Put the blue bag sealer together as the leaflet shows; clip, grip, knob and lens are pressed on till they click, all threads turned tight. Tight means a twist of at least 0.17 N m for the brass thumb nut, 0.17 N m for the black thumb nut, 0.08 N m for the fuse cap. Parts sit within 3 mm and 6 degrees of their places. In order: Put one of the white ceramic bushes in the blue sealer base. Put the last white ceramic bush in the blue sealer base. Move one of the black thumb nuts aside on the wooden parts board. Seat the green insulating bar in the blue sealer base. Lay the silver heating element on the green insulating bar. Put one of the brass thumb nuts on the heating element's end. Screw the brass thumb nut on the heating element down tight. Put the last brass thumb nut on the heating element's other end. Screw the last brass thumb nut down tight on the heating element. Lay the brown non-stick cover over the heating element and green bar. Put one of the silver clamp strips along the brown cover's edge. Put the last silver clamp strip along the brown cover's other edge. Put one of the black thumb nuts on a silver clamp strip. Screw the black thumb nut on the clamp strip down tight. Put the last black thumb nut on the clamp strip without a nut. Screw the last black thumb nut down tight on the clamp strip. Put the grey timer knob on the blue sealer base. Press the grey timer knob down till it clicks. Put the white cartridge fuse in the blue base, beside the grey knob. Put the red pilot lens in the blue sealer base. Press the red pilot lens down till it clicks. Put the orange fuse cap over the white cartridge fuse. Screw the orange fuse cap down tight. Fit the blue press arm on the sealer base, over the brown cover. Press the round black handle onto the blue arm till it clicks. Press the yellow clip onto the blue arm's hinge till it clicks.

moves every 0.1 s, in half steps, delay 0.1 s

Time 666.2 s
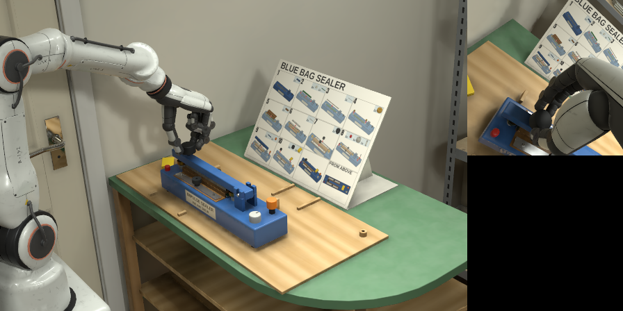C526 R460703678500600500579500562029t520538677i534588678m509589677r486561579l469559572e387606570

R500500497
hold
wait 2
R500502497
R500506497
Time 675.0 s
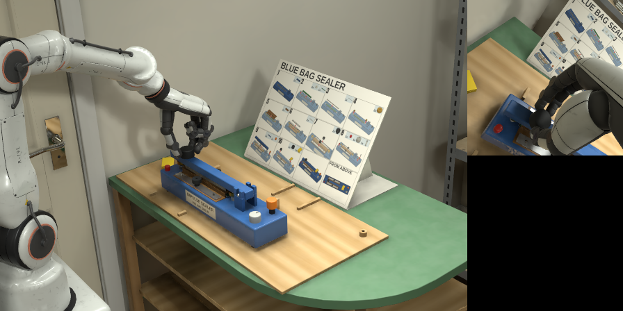C526 R459706678500600500578500562030t522539676i534590678m509591677r486557591l470556581e387606569

Rt501510498r500500496
Rt501511498m500495498r500501496l500501497
Ri499493498r500501496l500501497
Rr500501496l500501497
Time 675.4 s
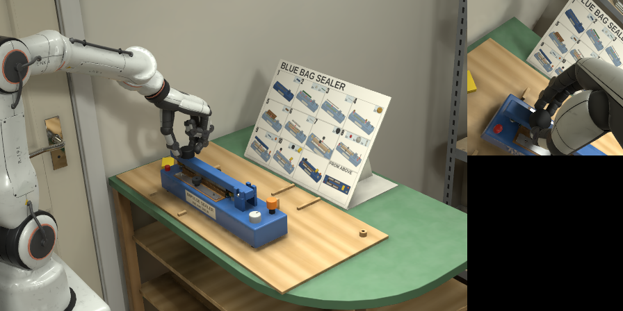C526 R459706678500600500578500562030t522539676i534590679m509591678r486557586l470557577e387606569

R501498499t501512497r499501496l500501497
R503498500i498492498
R503498500t501513497m500495498r499502498l500501499
R503498500
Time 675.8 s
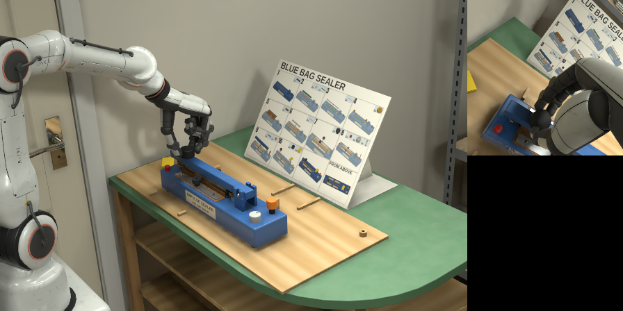C526 R459706678500600500578500562029t522539676i534589679m509591677r486558581l469559573e387606569

hold
Rr500502499
Rt501514497
hold
Rt500507499i499496499m500497499
Rt500499500i500499500m500499500r500499500
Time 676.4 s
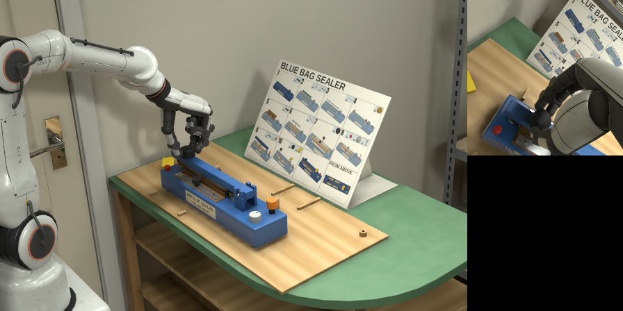C526 R459706678500600500578500562029t522540676i534590679m509591677r486561580l469559572e387606570

Ri500501500m500501500
Rt500499500i500502500m500502500
Rt500499500i500503500m500503500
Rt500498500i500503500m500503500
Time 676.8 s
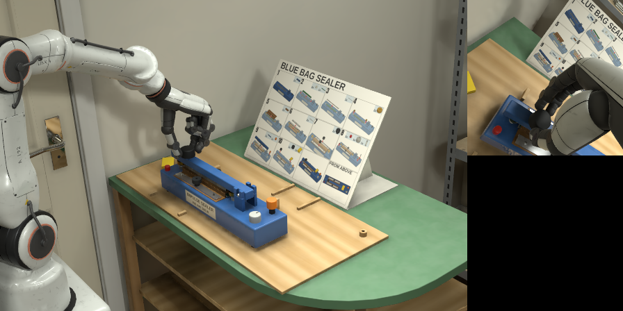C526 R459705678500600500578500562034t522537677i534592679m509593678r486560580l469559573e387606570

Rt500492500i500510500m500508500r500500504l501498503
Ri500509499r500498505l501497505
Rt500497500i500506499m500505500r500496506l501497508
Rt500501500r500498508
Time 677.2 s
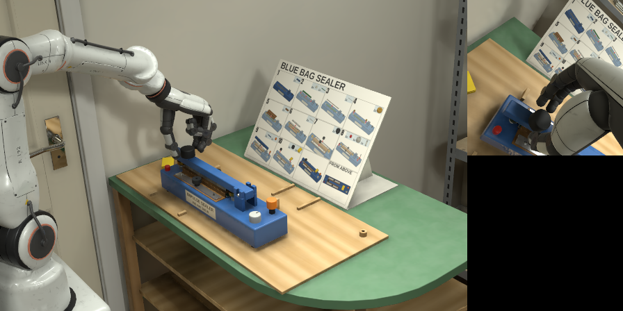C526 R459705678500600500578500562049t521530677i534601678m509600678r486558584l469557577e387606570

R500494497m500501500l500500504
R499486499r500501505l500500503
R499474499r500500503
R499464499l501500502
